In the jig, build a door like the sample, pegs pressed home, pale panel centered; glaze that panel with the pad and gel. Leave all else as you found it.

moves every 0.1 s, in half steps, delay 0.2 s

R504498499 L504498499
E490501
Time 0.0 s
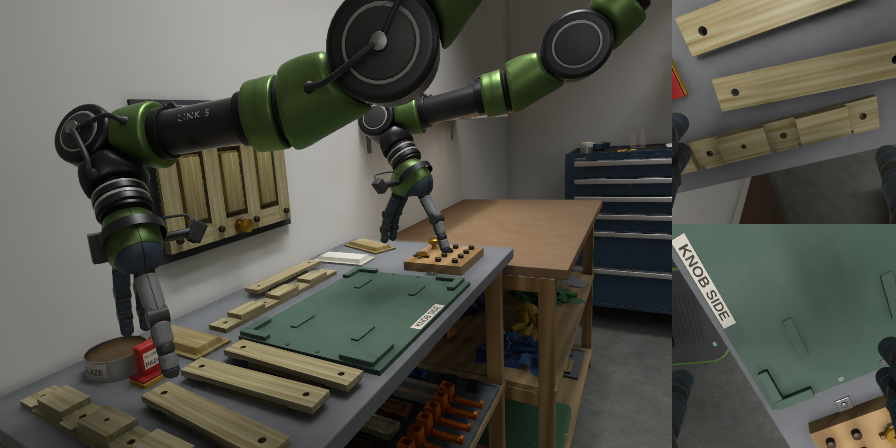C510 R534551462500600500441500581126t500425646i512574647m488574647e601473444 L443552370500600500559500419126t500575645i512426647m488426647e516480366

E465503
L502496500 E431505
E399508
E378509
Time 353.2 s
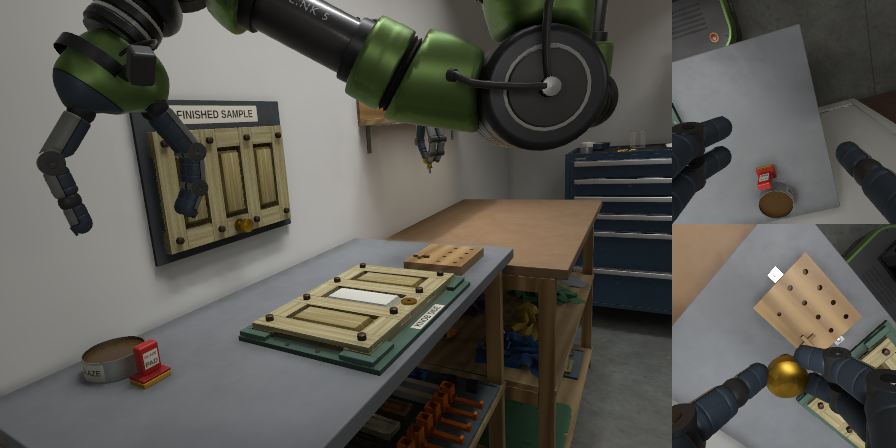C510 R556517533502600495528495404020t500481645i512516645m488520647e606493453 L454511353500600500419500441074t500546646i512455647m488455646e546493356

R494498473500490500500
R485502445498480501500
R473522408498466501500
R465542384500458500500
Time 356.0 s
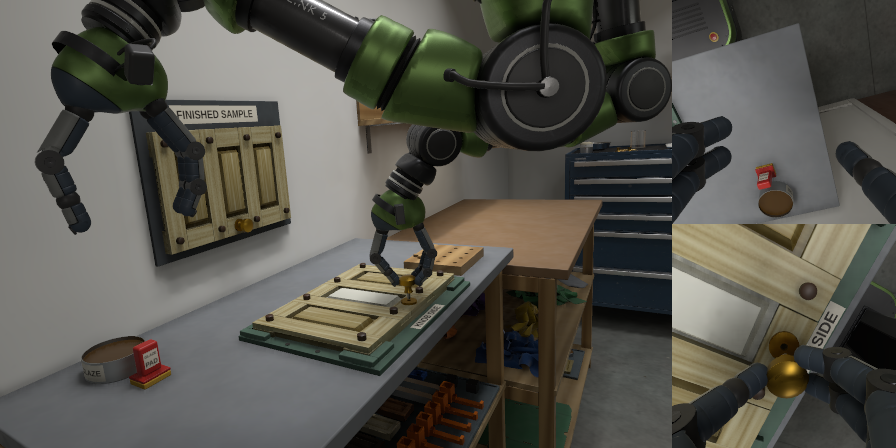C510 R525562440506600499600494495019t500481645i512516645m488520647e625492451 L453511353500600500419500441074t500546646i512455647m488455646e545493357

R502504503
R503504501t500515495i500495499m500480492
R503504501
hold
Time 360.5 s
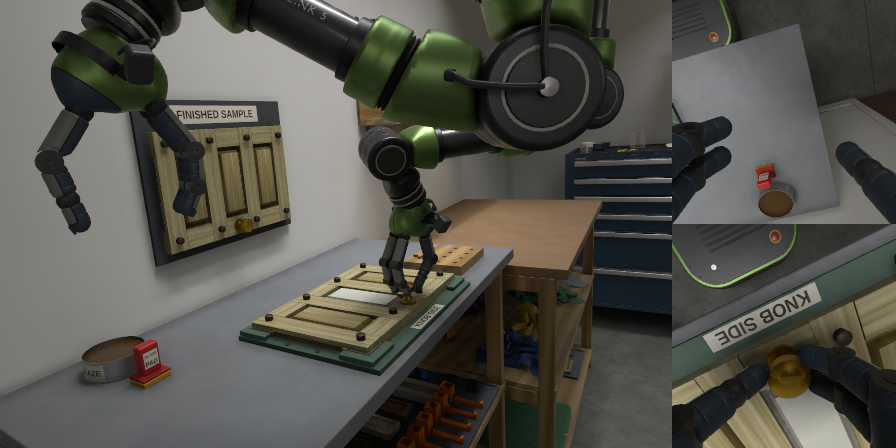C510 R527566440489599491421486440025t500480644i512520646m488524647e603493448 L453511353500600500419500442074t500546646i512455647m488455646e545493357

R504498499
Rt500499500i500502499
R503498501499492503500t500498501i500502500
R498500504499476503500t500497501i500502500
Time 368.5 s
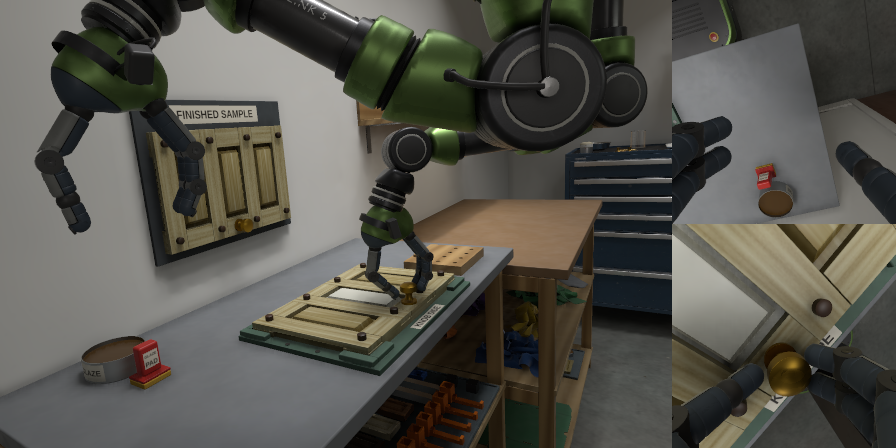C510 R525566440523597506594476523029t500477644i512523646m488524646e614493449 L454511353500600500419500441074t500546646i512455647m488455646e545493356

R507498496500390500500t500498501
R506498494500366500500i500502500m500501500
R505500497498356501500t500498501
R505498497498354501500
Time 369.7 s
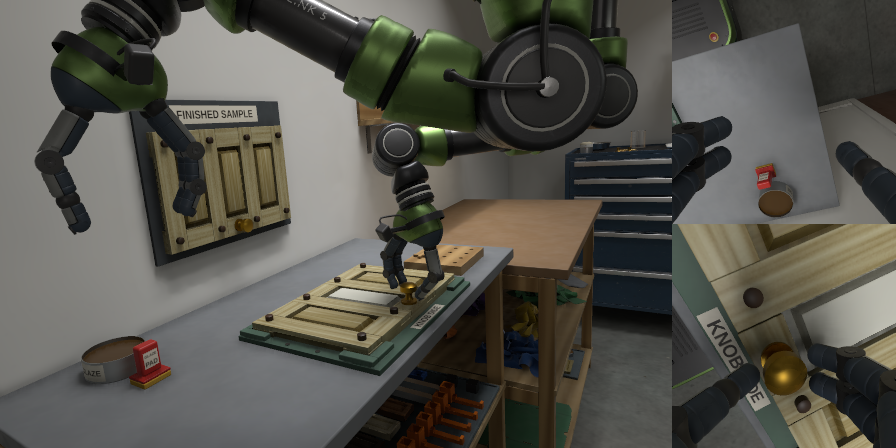C510 R527566440481597515424476560034t500474645i512525646m488525646e609493449 L454511353500600500419500442074t500546646i512455647m488455646e545493357

R503498505500356500500
R503500505502354499500
R502500506502354499500
R501500504502354499500
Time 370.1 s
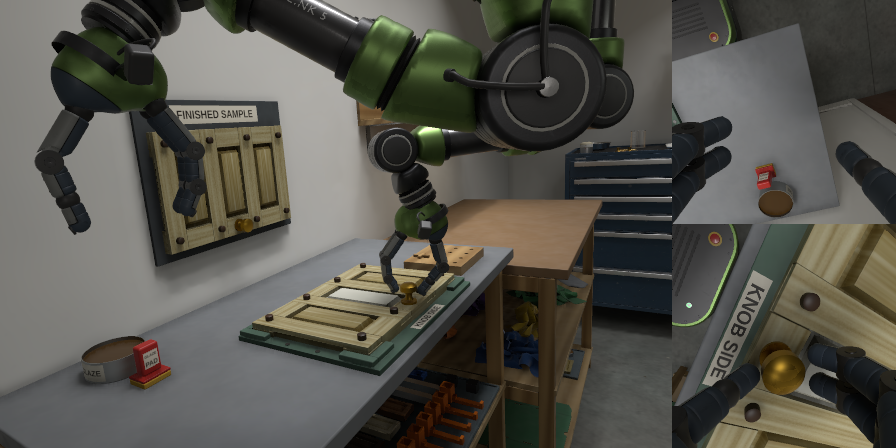C510 R527566441476597495405476480034t500474645i512525646m488525646e608493449 L453511353500600500419500442074t500546646i512455647m488455646e545493357

R498498504500354500500
R497498502500354500500
R497500502500354500500
R497500499501354502500
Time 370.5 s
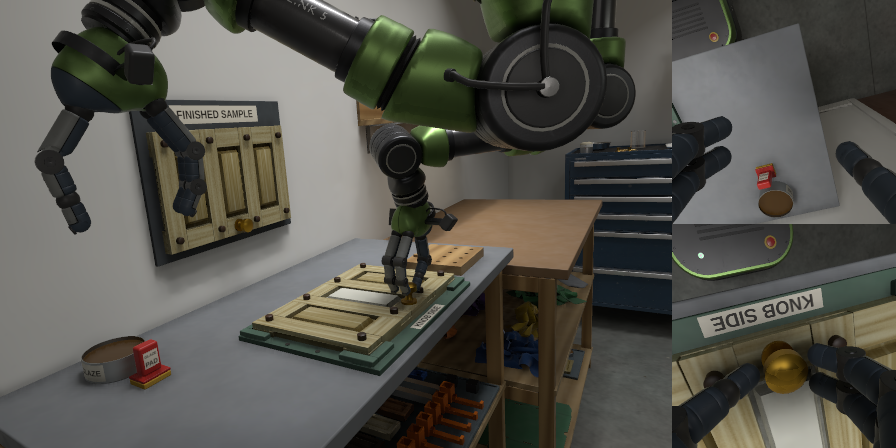C510 R526566441487597480446476419034t500474645i512525646m488525646e609493449 L454511353500600500419500442074t500546646i512455647m488455646e545493357

R497500499501356502500
R498498497501356502500
R498498497501356502500
R499498496501354502500
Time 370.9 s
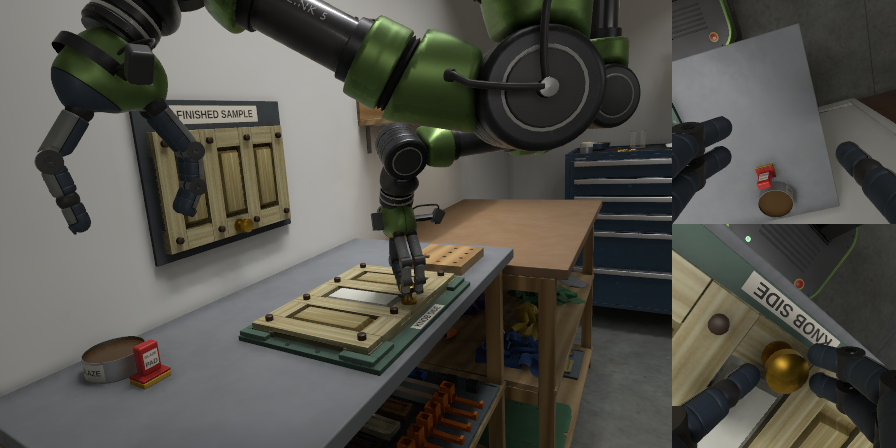C510 R526566441507597476528475407034t500474645i512525646m488525646e611493449 L454511353500600500419500442074t500546646i512455647m488455646e545493357

R498500497501360502500
R499500498501388502500
R500498500499422503500
R502498499498458501500
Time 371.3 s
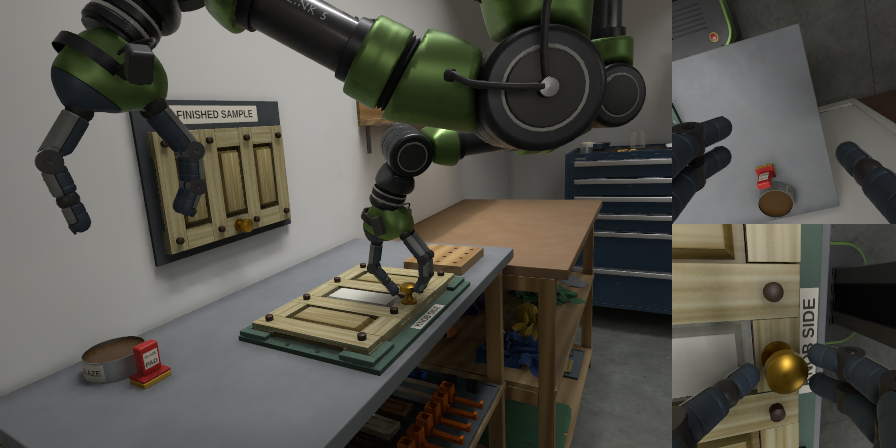C510 R526566440523597491589476462034t500474645i512525646m488525646e613493449 L454511353500600500419500442074t500546646i512455647m488455646e545493357

hold
R503500501500494500500
hold
hold
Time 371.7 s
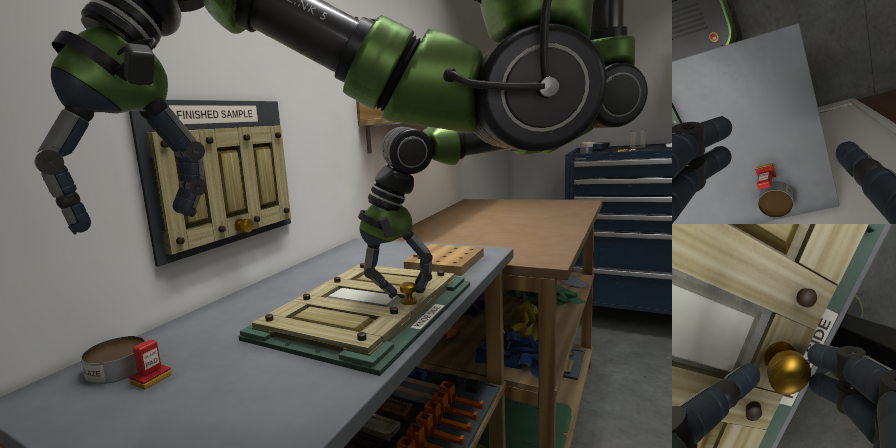C510 R525566440524597499597476496034t500474645i512525646m488525646e614493449 L454511353500600500419500442074t500546646i512455647m488455646e545493357

Rt500504500i500496500m500496500
Rt500505500
Ri500496500m500495500
Rt500505500i500496500m500501500
Rt500505500i500496500m500501500
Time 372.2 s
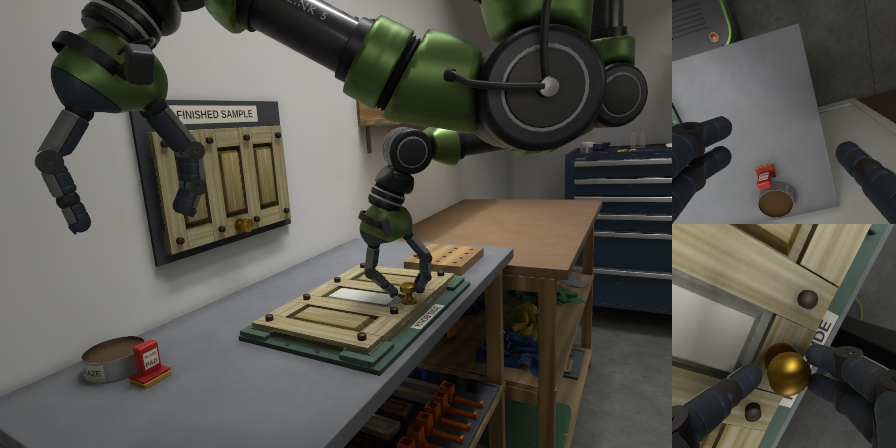C510 R525566441524597499597476496028t500478645i512522646m488523647e614493449 L454511353500600500419500442074t500546646i512455647m488455646e545493357

Rt500501500i500501500m500499500
Rt500510496i500492497m500490497
Rt500520491i500483494m500482494
R502498499500504500500t500523488i500480492m500480492
R503500501500516500500t500518492i500484495m500484495
R506500501500538500500t500518492m500484495
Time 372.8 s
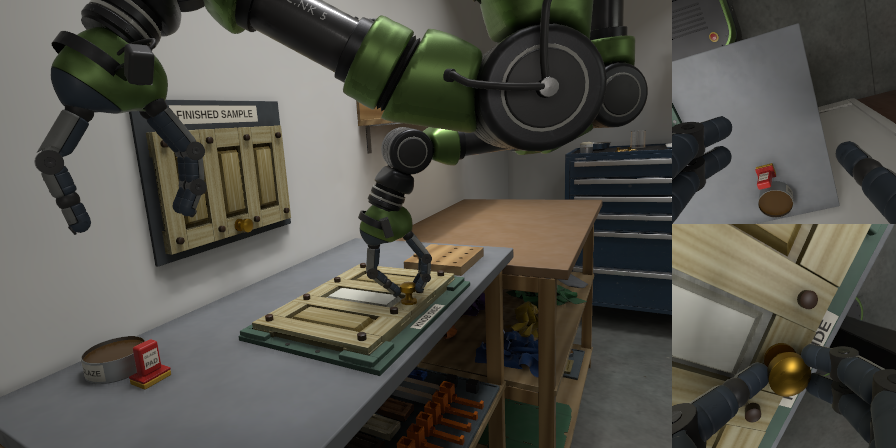C510 R525566441524597499597476496021t500482645i512520646m488521646e614493449 L453511353500600500419500442074t500546646i512455647m488455646e545493357

R507500503500576500500
R508500504500612500500
R508500504500636500500t500521491i500483494m500482494
R508500504502644499500t500524489i500481493m500480493
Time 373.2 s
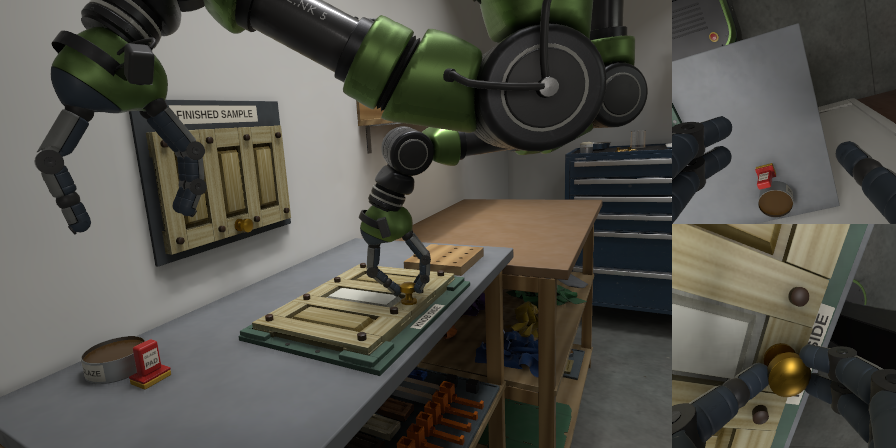C510 R525566441523597494594476477021t500482644i512519646m488521646e614493449 L453511353500600500419500442074t500546646i512455647m488455646e545493357

R508500502502646499500t500527487i500479492m500478492
R508500502502646499500
R507500500502648499500
R507500500500648500500
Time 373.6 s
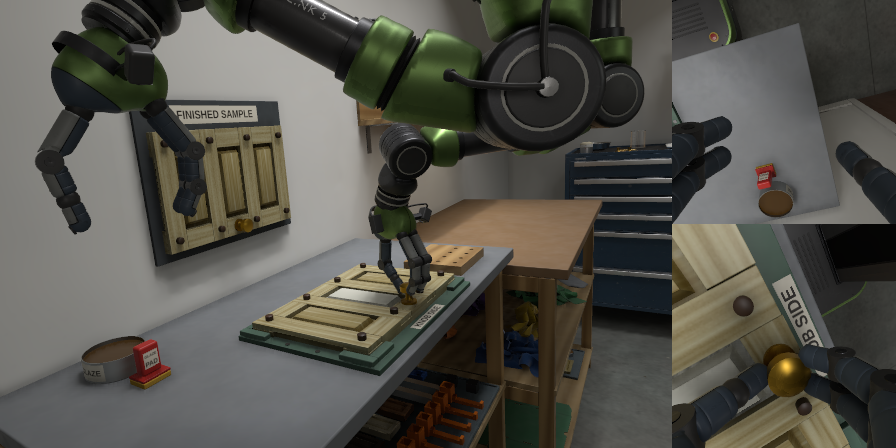C510 R526566441509597478537476410020t500482644i512519646m488520646e612493449 L454511353500600500419499442074t500546646i512455647m488455646e545493357

R508500497500646500500
R507500496500646500500
R507500496499646498500
R504500495499646498500
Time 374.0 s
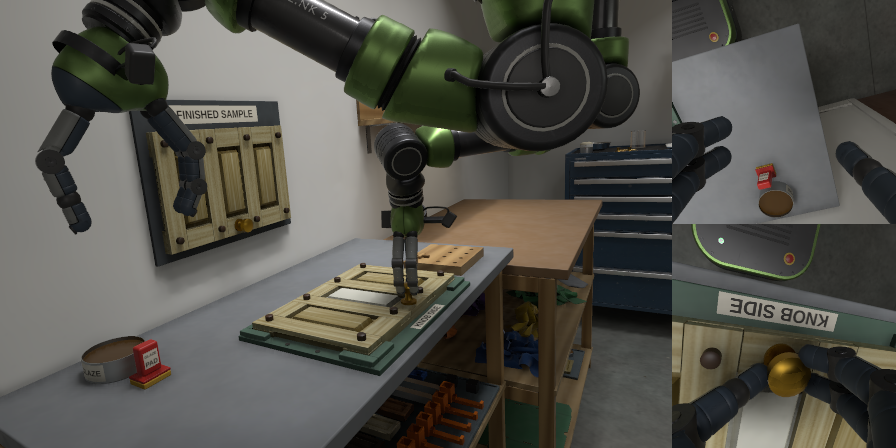C510 R527566441488597479454476415020t500482644i512519646m488520646e610493449 L454511353500600500419500442074t500546646i512455647m488455646e545493357

R504500495499646498500
R501500494499646498500
R501500494499646498500
R499500496497646499500
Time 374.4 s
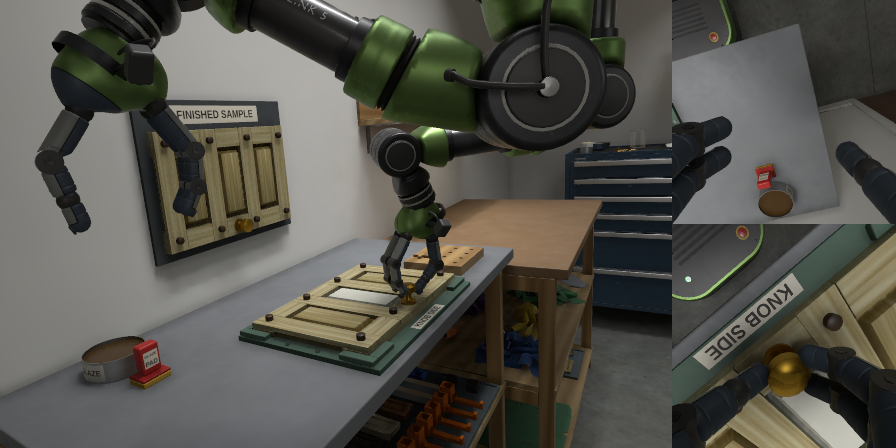C510 R527566440476597496405476481020t500482644i512519646m488520646e608493449 L454511353500600500419500441074t500546646i512455647m488455646e545493357

R499500496498648501500
R498500497498648501500
R499500498498648501500
R497500499498646501500
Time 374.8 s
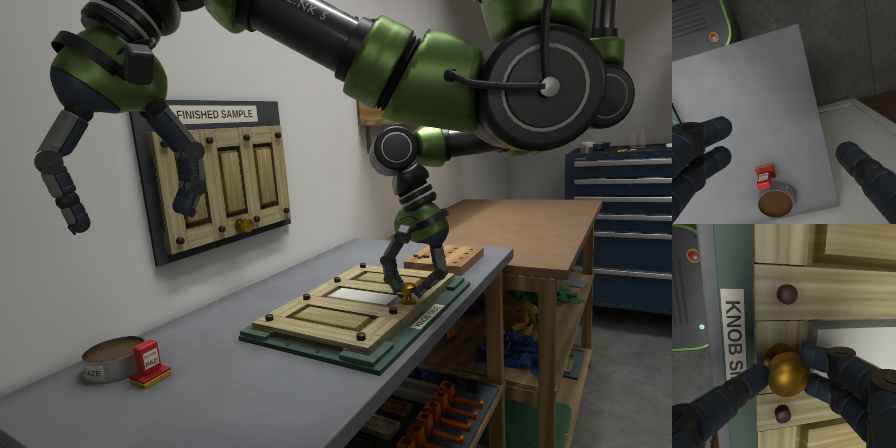C510 R527566440481597516425476561020t500482644i512519646m488520646e609493449 L453511353500600500419500441074t500546646i512455647m488455646e545493357

R497500499498646501500
R497500502498648501500
R498500504499648503500
R499500506499648503500
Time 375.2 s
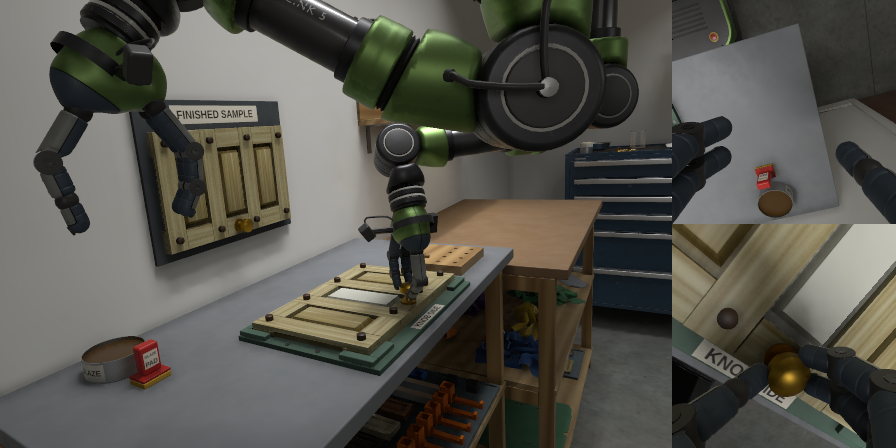C510 R526566439498597524488475596020t500482644i512519646m488520646e610493449 L453511353500600500419500441074t500546646i512455647m488455646e545493356

R501500504501646502500
R502500506501640502500
R501500504501614502500
R502500503499580503500
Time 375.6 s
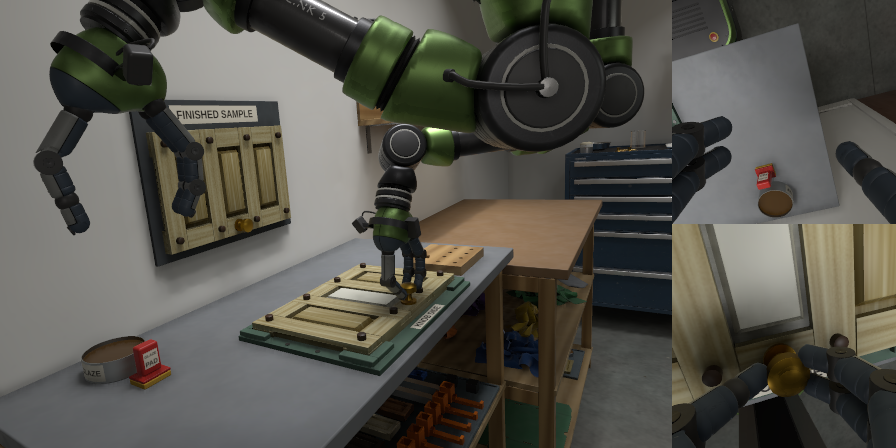C510 R525566440519597515574475562020t500482644i512519646m488520646e613493449 L453511353500600500419500441074t500546646i512455647m488455646e545493357

R504500502501544502500t500526488i500479491m500478491
R503500501501520502500
hold
hold
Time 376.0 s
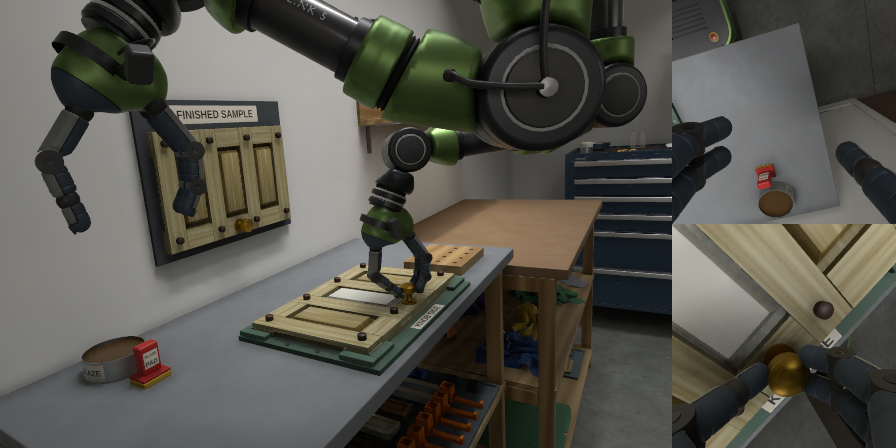C510 R525566440523597505594476524020t500482644i512519646m488520646e614493449 L454511353500600500419500442074t500546646i512455647m488455646e545493357

Rt500521491i500483493m500482493
Rt500513495i500489496m500488496
Rt500505499i500496499m500496499
Rt500499500i500501500m500501500
Rt500498500i500502500m500502500
Rt500497500i500503500m500503500
Rt500497500i500503500m500503500
hold
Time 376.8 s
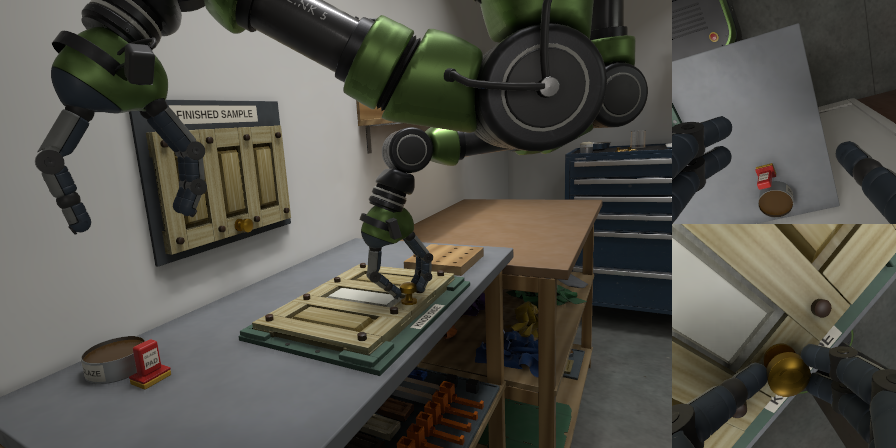C510 R525566440523597505595476521025t500479645i512521646m488523647e614493449 L454511353500600500419500442074t500546646i512455647m488455646e545493357

Rt500498500i500502500m500501500
R503498501500496500500t500498500
R502498499500482500500t500498501i500501500
R503496498500462500500t500498501
R505498497500424500500
R507498496500390500500
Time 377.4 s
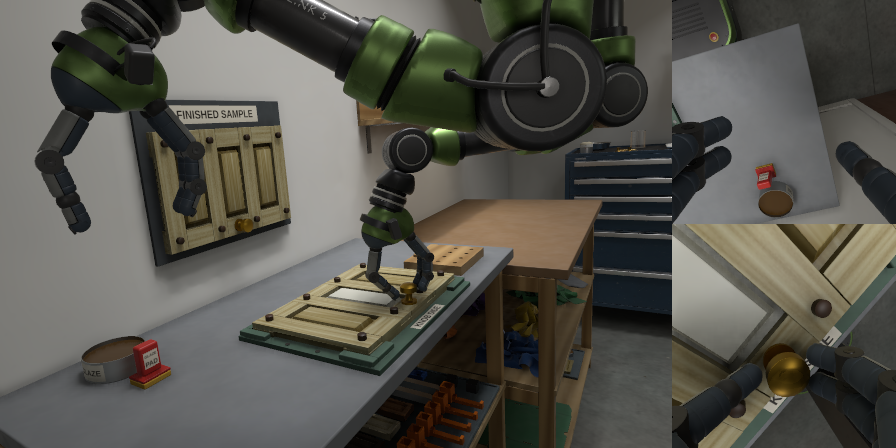C510 R525566440523597507593476527032t500475645i512524646m488525647e614493449 L454511353500600500419500441074t500546646i512455647m488455646e545493356

R507498496500366500500
R505498497498356501500
R505498497498354501500
R506500498498354501500
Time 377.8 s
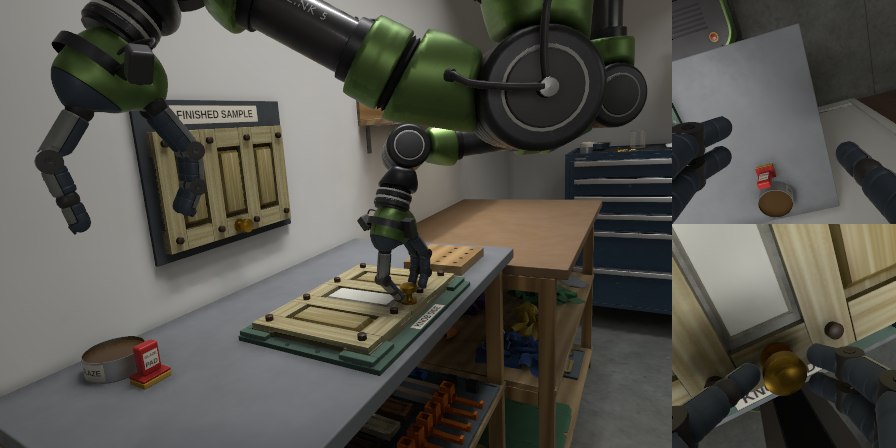C510 R526566440517597518566475571033t500474646i512524646m488525647e614493449 L454511353500600500419500442074t500546646i512455647m488455646e545493356

R506500498500354500500
R507500500499354498500
R507498503499354498500
R507498503499354498500
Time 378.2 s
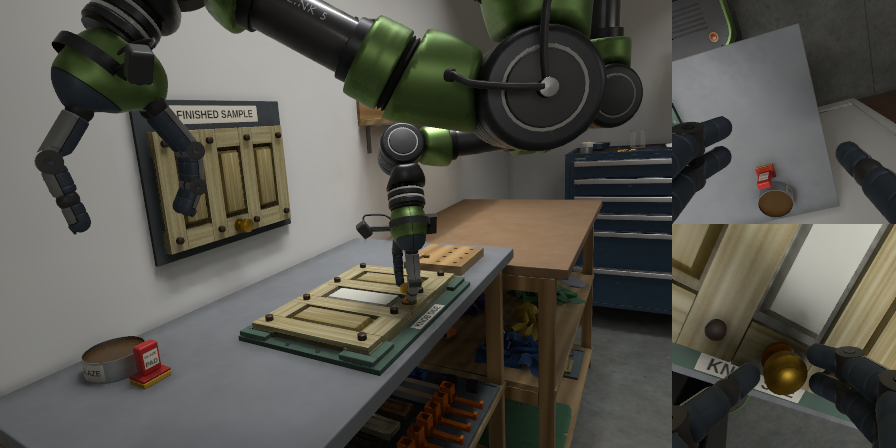C510 R527566440494597524477475594033t500474646i512524646m488525647e611493449 L454511353500600500419500442074t500546646i512455647m488455646e545493357

R505500504499356498500
R505500504500356500500
R503500505500356500500
R503498505500354500500
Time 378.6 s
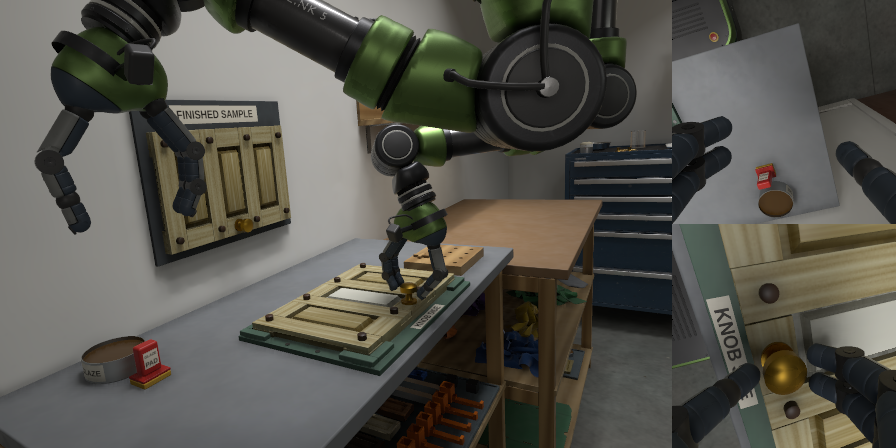C510 R527566440479597513418476551033t500474646i512524646m488525647e609493449 L454511353500600500419500442074t500546646i512455647m488455646e545493357

R502498506502354499500
R501498504502354499500
R501500504502354499500
R499500503502354499500
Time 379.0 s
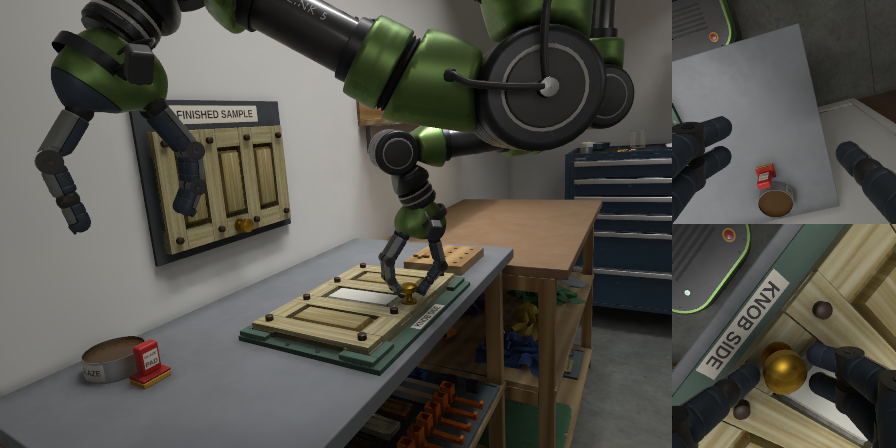C510 R527566441477597492408476470033t500474646i512524646m488525647e608493449 L454511353500600500419500442074t500546646i512455647m488455646e545493357

R498500504500354500500
R497498502500354500500
R497498499500354500500
R497498499501356502500
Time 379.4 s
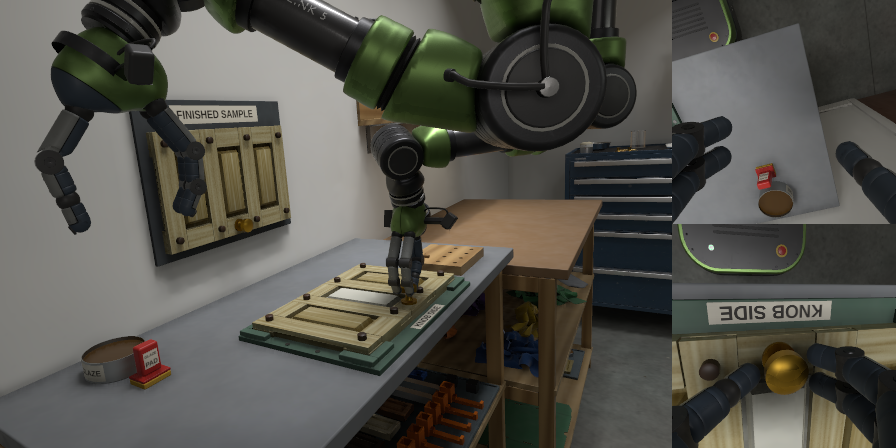C510 R526566441492597477465476410033t500474646i512524646m488525647e609493449 L454511353500600500419500442074t500546646i512455647m488455646e545493357

R498500497501356502500
R498500497501356502500
R499500496501354502500
R498498497499360503500
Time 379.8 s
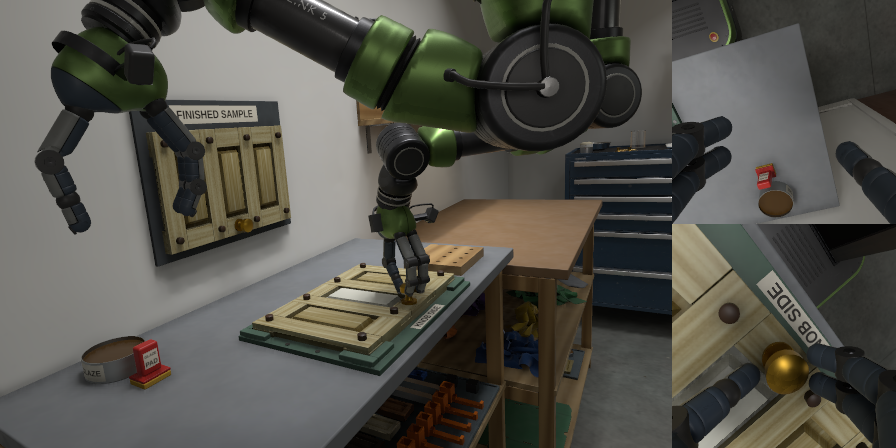C510 R526566441512597479547476415033t500474646i512524646m488525647e612493449 L454511353500600500419500442074t500546646i512455647m488455646e545493357

R499498498499388503500
R500498500499422503500
R502500499500458500500
hold
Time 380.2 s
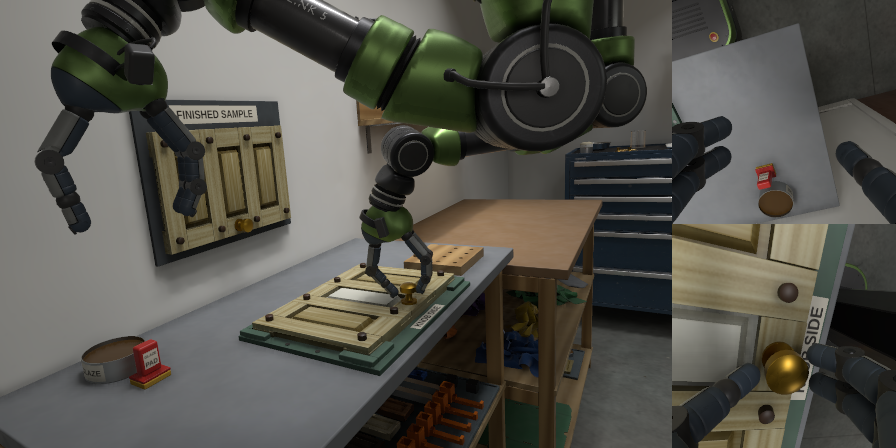C510 R525566440523597495594476478033t500474646i512524646m488525647e614493449 L454511353500600500419500442074t500546646i512455647m488455646e545493357

R503500501500494500500
hold
R503498501
Rt500505500i500496500m500496500
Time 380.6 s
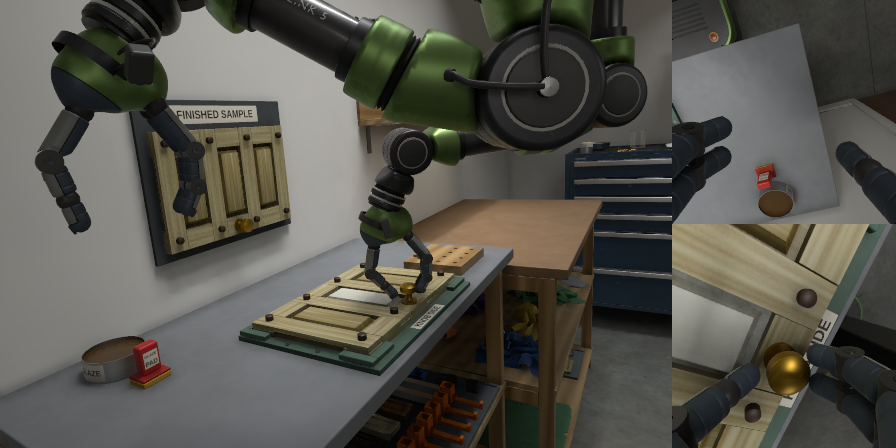C510 R525566440524597499597476496033t500474646i512524646m488525647e614493449 L454511353500600500419500442074t500546646i512455647m488455646e545493357

Ri500495500m500495500
Rt500506500m500495500
Rt500506500i500495500m500495500
Rt500501500i500499500m500499500
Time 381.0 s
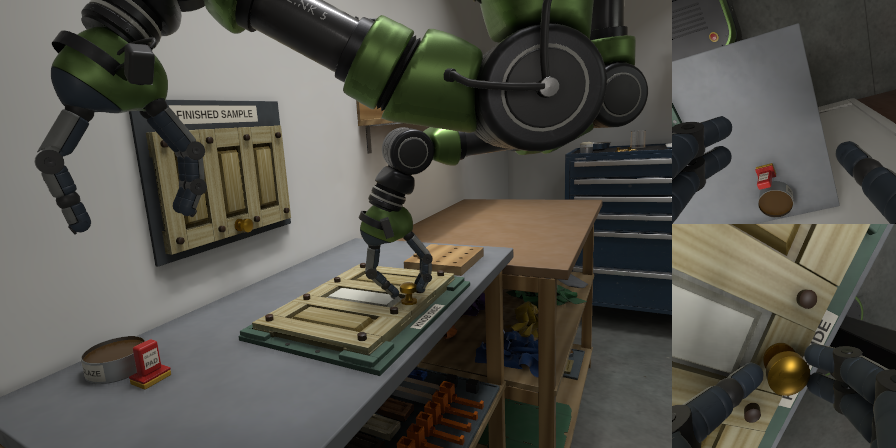C510 R525566440524597499597476496027t500478646i512522647m488522647e614493449 L454511353500600500419500442074t500546646i512455647m488455646e545493357

Rt500511495i500491497m500491497
Rt500522489i500483493m500482493
Rt500529485i500477490m500476490
R503498501500504500500t500527486
R503498501500518500500
R504500502500538500500t500526487
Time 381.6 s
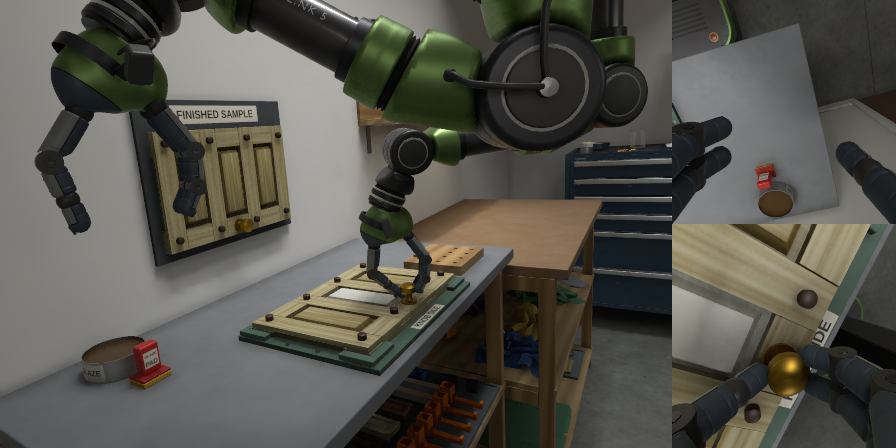C510 R525566440524597499597476496021t500482644i512520646m488520646e614493449 L453511353500600500419500442074t500546646i512455647m488455646e545493357

R505500504500576500500
R506500506500610500500
R508500504500636500500
R508500504500644500500
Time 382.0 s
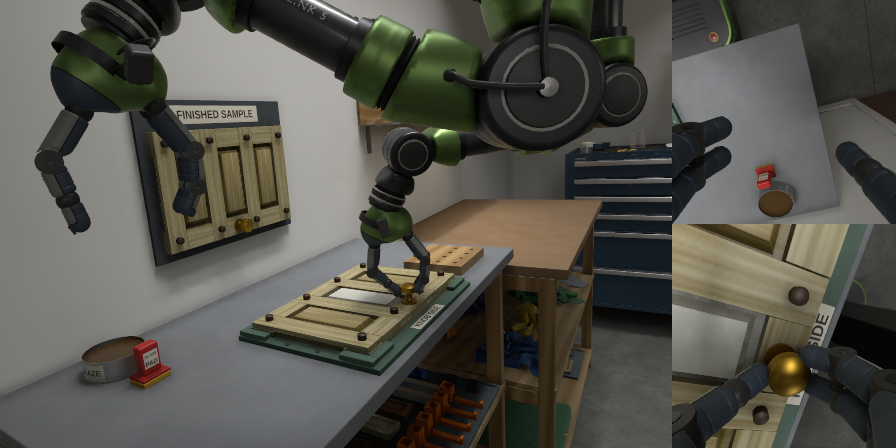C510 R525566441523597492592476468020t500482644i512519646m488520646e614493449 L453511353500600500419500441074t500546646i512455647m488455646e545493357

R509500503502646499500
R508500502502646499500
R509500499502646499500
R509500499500646500500
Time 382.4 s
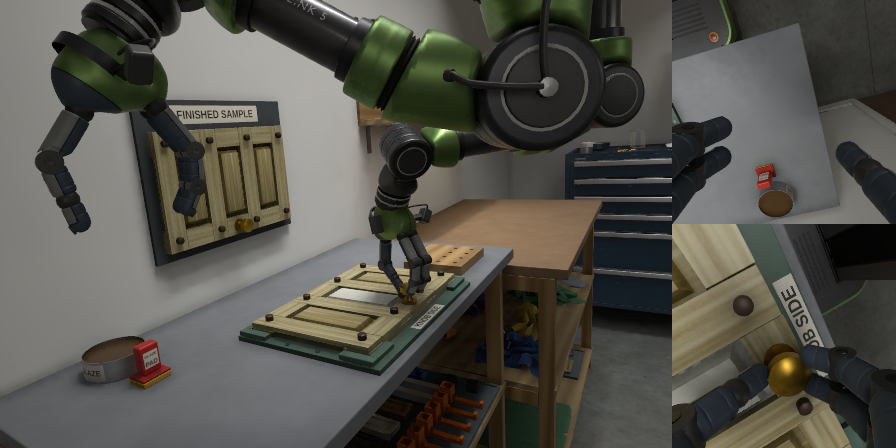C510 R526566441509597477536476410020t500482644i512519646m488520646e612493449 L454511353500600500419500442074t500546646i512455647m488455646e545493357

R508500497500646500500
R507500496499646498500
R507500496499646498500
R504500495499646498500
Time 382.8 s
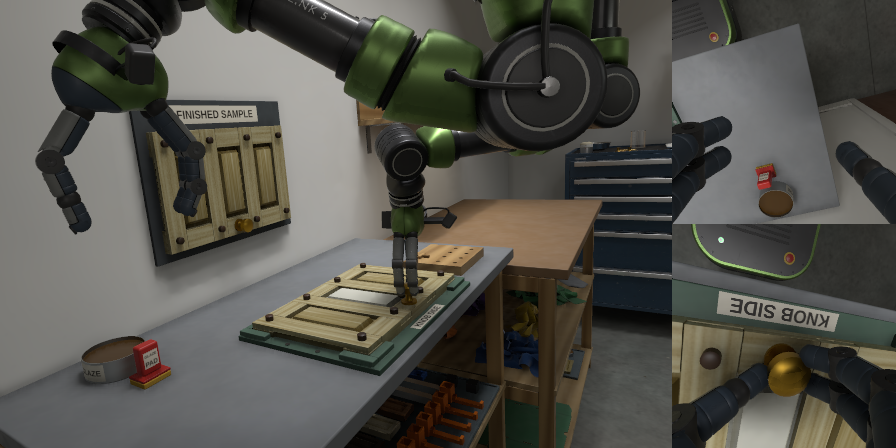C510 R527566441488597479454476415020t500482644i512519646m488520646e610493449 L454511353500600500419499442074t500546646i512455647m488455646e545493357

R504500495499646498500
R503500493499646498500
R501500494497646499500
R501500494497646499500
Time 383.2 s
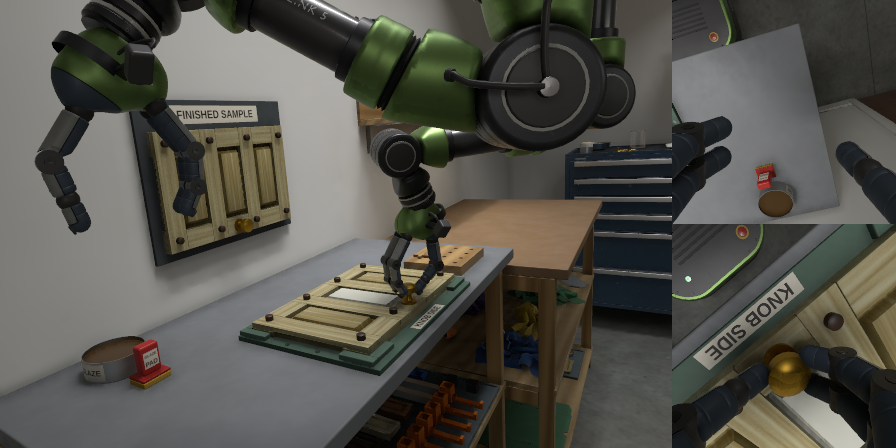C510 R527566441477597493407476471020t500482644i512519646m488520646e609493449 L454511353500600500419500441074t500546646i512455647m488455646e545493357

R499500496498646501500
R498500497498648501500
R496500498498648501500
R496500498498648501500
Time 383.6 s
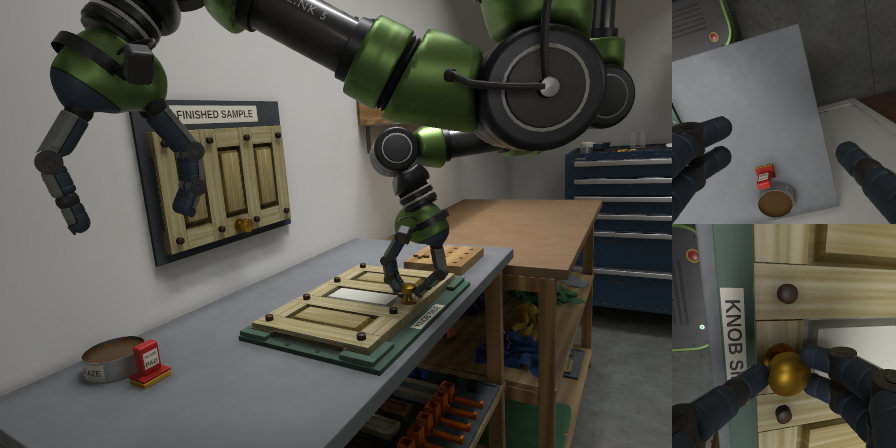C510 R527567440480597514418476552020t500482644i512519646m488520646e609493449 L453511353500600500419500441074t500546646i512455647m488455646e545493357

R496500501498646501500
R497500502499646503500
R498500504499646503500
R499500506499646503500
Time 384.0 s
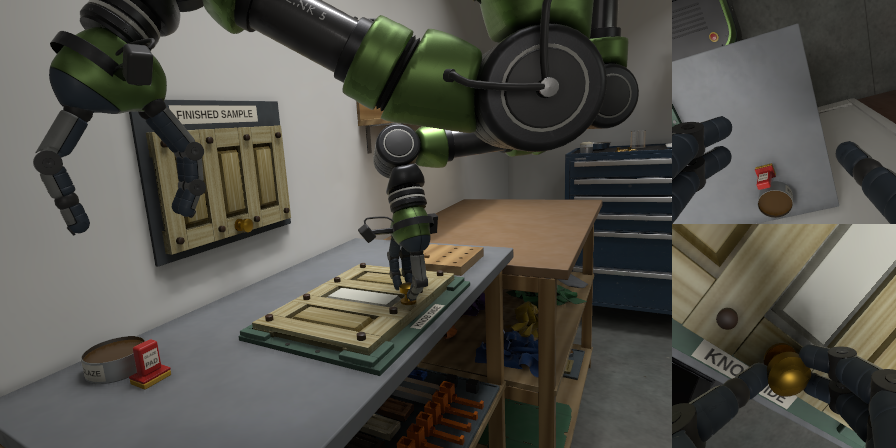C510 R526567439498597524489476596020t500482644i512519646m488520646e610493449 L453511353500600500419500441074t500546646i512455647m488455646e545493356

R499500506499646503500
R500500507501642502500
R501500504501614502500
R502500503502580503500
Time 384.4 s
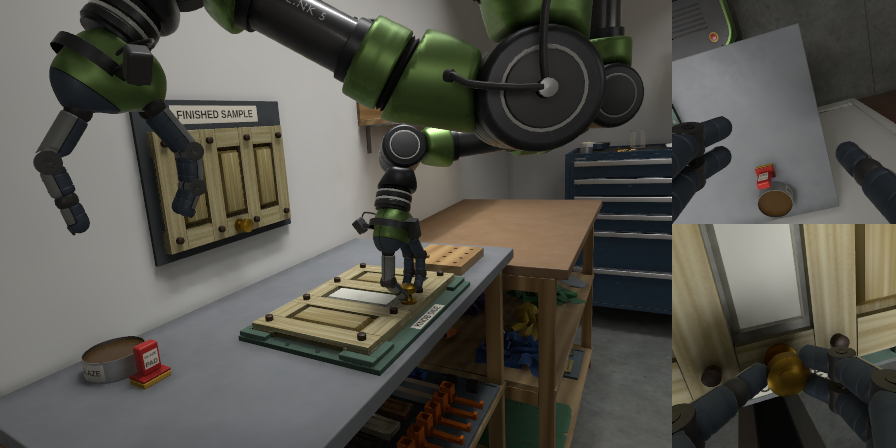C510 R526567440519597515574476562020t500482644i512519646m488519646e613493449 L453511353500600500419500441074t500546646i512455647m488455646e545493357

R504500502501544502500
hold
hold
hold
